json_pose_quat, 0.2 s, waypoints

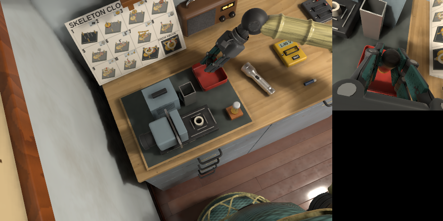R 722 -109 115, 0 70 -72, 100 0 0, 26. Camera 251 156 1086, 36 -4 -93, -39 -91 -11
{"arm": {"position": [0.722, -0.109, 0.115], "rotation": [0.265, -0.655, -0.656, -0.267], "gripper": 0.026}}

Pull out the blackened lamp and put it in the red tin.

{"arm": {"position": [0.722, -0.109, 0.079], "rotation": [0.268, -0.654, -0.657, -0.265], "gripper": 0.016}}
